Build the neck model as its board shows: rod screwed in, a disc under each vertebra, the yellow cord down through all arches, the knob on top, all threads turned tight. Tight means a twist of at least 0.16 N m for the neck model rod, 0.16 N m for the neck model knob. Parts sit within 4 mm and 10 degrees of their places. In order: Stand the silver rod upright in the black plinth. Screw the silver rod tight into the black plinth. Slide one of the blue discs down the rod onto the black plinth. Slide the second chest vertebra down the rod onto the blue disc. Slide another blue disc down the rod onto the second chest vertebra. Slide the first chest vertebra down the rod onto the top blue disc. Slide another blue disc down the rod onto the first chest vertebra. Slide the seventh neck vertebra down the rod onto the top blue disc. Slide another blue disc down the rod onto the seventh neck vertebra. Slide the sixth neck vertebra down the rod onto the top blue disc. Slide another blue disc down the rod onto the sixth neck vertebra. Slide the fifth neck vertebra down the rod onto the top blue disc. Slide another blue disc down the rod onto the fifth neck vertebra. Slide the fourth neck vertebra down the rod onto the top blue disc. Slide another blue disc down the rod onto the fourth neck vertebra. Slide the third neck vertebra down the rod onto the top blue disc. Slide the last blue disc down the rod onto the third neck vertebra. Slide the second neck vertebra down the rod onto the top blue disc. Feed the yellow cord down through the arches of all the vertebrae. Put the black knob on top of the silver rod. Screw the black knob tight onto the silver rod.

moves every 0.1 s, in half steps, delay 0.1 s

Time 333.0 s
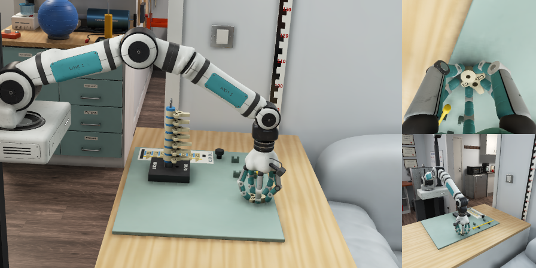C521 R553695643500600500411500546044t500472647i525492647m519527647r483523647l474492646e461587638

Rm500500499r501499499l505501500
Ri500500499l505501500
Rl505502500
Rl505502500
Ri498501499r501498499l501501499
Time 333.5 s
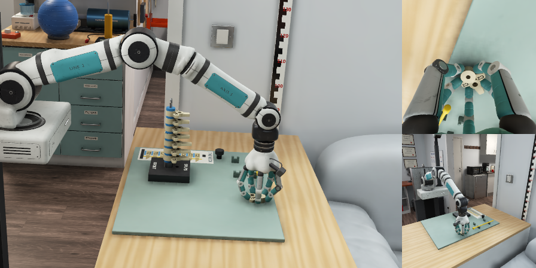C521 R553695643500600500411500546044t500472647i526492647m519527646r483524647l479493647e461587638

Rt500505498i492502497m496494498r505493497l506502497
Rt500509496i486504494m492490495r508488494l511504493
Rt500511495i483505492m491487494r510486492l514505492
Rl511506493
Ri485504493l510506495
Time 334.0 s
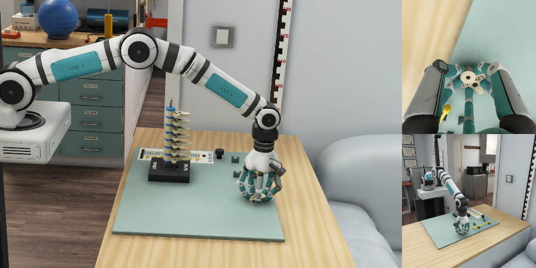C521 R553695643500600500411500546041t500473646i524493646m518525646r484522646l483493645e461587638

Rl509506495
hold
R498496498
R498484498
R496464500500502500500
R492436502500506500500
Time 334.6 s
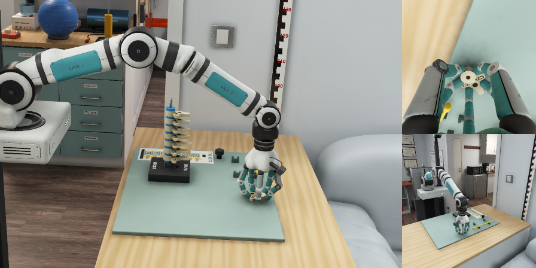C521 R553692643500600500411500546041t500473646i524493646m518525646r484522646l483493645e460585638

R482414508500516500500
R454408523500546500500r510487493l508507495
R425414539500574500500
R411418547500588500500
R407422549500592502500
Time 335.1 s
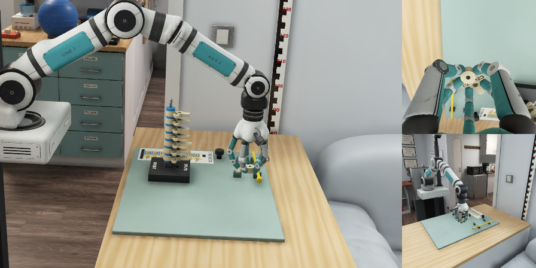C521 R541672649501600500437501577041t500473646i524493646m518525646r484523646l483493645e451568640

R409422549502594502500
R409422549502594502500
R407422549500594502500
R407424549500594502500
R411424547500592502500l507508496
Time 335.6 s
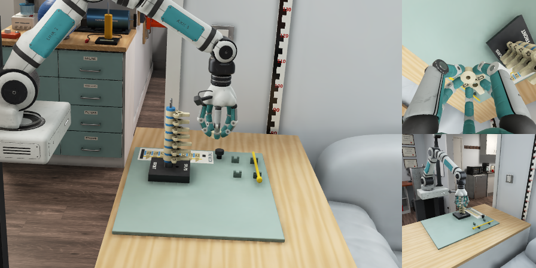C521 R515649664501600500527500596041t500474646i524493646m518525646r484523646l483493645e424543644

R413426547502590502500
R413426547502590502500
R413426547500590502500
R417434545500584502500
R423448541502578502500
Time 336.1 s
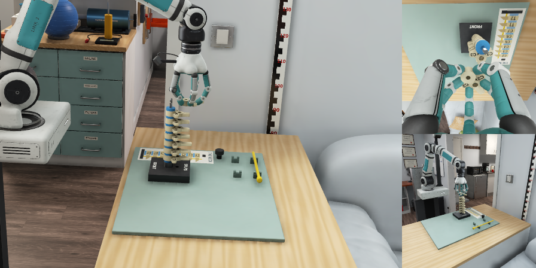C521 R492630677501600500589500546041t500474646i523493646m518525646r484523646l483494646e402533643

R446478527502556502500
R470510514500530500500
R490518504500512500500
hold
R498500498
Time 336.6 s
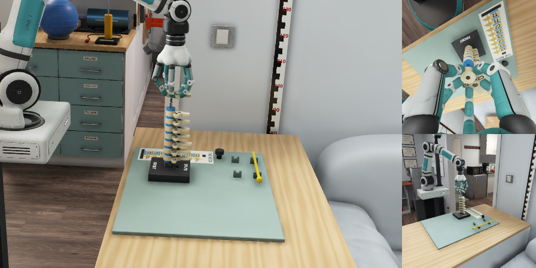C521 R484630681500600500598500519041t500474646i523493646m518525646r484523646l483494646e397532642

hold
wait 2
R500498498
R500500498500502500500
R500500498500504500500
Ri485505492m492488494r510486492l506509495
